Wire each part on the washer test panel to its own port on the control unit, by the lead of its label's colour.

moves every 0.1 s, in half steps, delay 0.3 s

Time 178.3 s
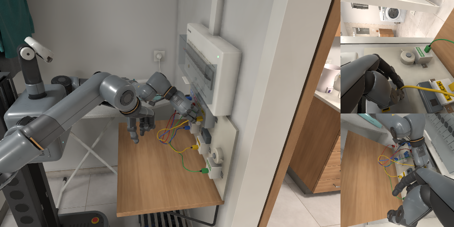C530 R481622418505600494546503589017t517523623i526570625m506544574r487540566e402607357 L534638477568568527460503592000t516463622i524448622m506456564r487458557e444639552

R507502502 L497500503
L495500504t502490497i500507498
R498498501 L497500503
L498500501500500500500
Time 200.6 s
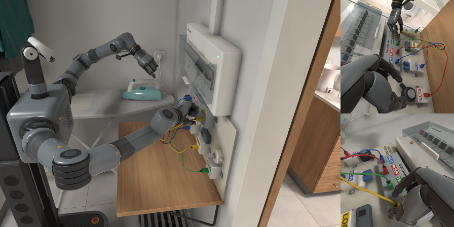C530 R533639476567566533512446584012t517526624i525566625m506544574r487540567e441619373 L483622562549585519442515580017t516477623i526430625m506456575r487459567e375625605

R500500500500500500500t500505500i500495500
Rt500501500i500499500
Rt500506498i499493498m500500499r500500499
Rt500502500i500498500m500500501r500499500
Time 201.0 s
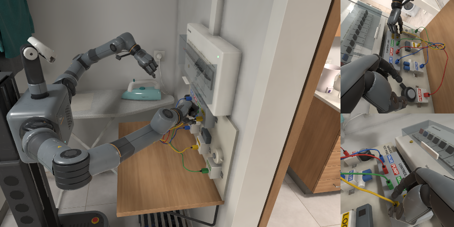C530 R533639476567567532513446583006t517530624i525562625m506544574r487540567e441619373 L483622562549585519442515580017t516477623i526430625m506456575r487459567e375625605

Rt500506498i499493498m500500499r500500499
R506502500t502514495i499487494m500500497r500500497
R513502501t503524490i498478489
R518502499m500500497r500500497
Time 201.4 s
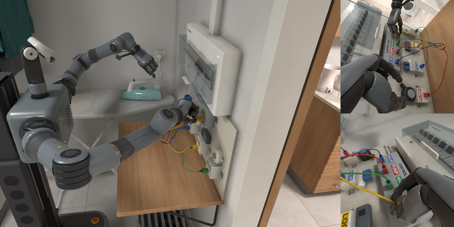C530 R533639476567567533513446583000t517534623i524557624m506544574r487540566e441619373 L483622562549585519442515580017t516477623i526430625m506456575r487459567e375625605

R527504499m500500497r500500497
R534504497m500500497
R541506497m500500497r500500497
R543506497t502521492i498483491m500500497r500500497
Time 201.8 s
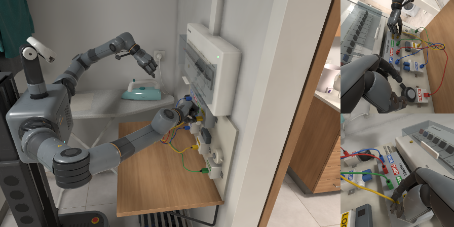C530 R534639476567567533512446583000t517537622i524554623m506544571r487540563e441619374 L482621562549585519442515580017t516477623i526430625m506456575r487459567e375625605

R544508494t502520493i499485493m500500497
Rt502519493m500500497r500501498 L517508502501500502500
R515510502501500502500i499486493r500501498 L517508502
Rm500501498
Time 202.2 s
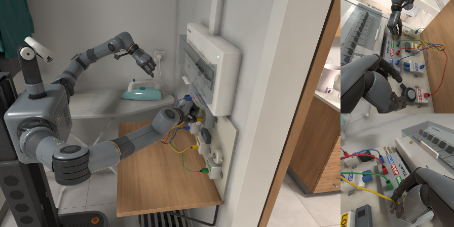C530 R534639477566567534511446583000t517536622i524553623m506544568r487540560e442618375 L481621561549585519442516580017t516477623i526430625m506456575r487459567e375625605

hold
Rr500501499
hold
hold
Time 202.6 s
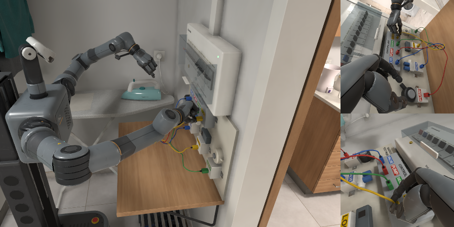C530 R534639477565567535511445583000t517535622i524553623m506544565r487541557e442617375 L482621561549585519442515580017t516477623i526430625m506456575r487459567e376625605

R515508502
R513508503
R511508501
R509508502
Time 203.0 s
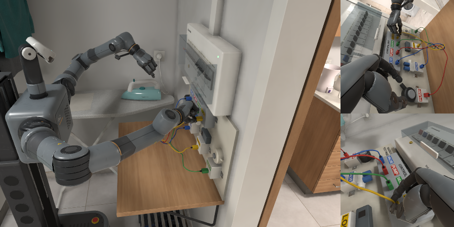C530 R534639477565567535511445583000t517536622i524553623m506545564r486542556e442617375 L482621561549585520442515580017t516477623i526430625m506456575r487459567e376625605

R508506500
R506506498
R504504499 L504502501
Rt502517494i499484493r500501500
